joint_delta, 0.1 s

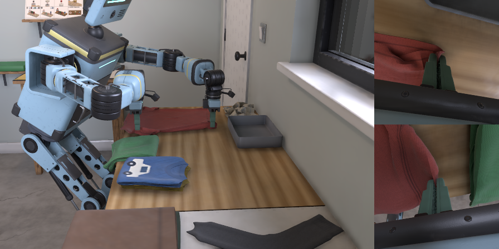R joints 111 36 -89 135 -99 93 -97, 340 -120 46, 0 -1 -100, 27 -96 1, 3. L joints 114 3 -90 50 -92 84 -118, 635 31 24, -1 -4 -100, 27 -96 4, 3. Torso joints 364. Base. Camera 847 -1462 602, -20 91 -36, 98 21 0

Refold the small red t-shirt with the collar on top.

R522465511495530529529497 L500533513544506485509503 B500500500
